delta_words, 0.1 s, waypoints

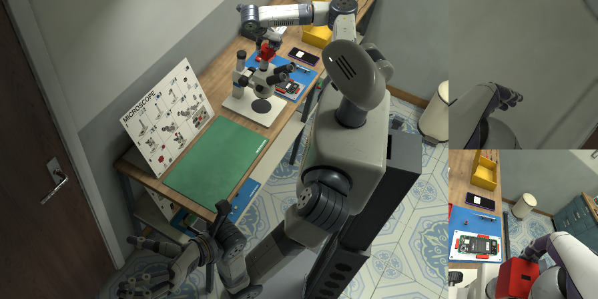R 212 1107 1358, 0 100 0, 88 0 47, 48, tips 15 15 124, 24 75 125, 6 81 125, -10 43 56, -22 42 51. L -148 760 314, -98 -17 0, -6 35 94, 96, tips 15 12 123, 21 -106 124, 4 -106 125, -13 -107 122, -28 -104 102. Base. Camera 2241, 3 79 61, 100 -4 0

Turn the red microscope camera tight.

R left 1 near 1 ccw 1 open 4t500497500i500503500m500503500r500500501l501499501 L left 1 B500500500
